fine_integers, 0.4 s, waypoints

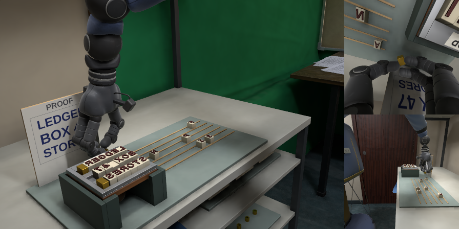R 806 29 57, 15 9 -98, -39 92 3, 4, tips 0 -16 159, 15 15 161, -15 5 159. Base. Camera 125 316 421, 74 -56 -37, -62 -79 -5
80571,2869,5680,-5954,29131,925,367,0,-1636,15867,1517,1499,16122,-1517,464,15875,0,0,0

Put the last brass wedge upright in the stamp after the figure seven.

79250,-7391,6501,-5964,29172,902,97,0,-1320,15711,1517,1028,15888,-1517,445,15879,-1,-1,4
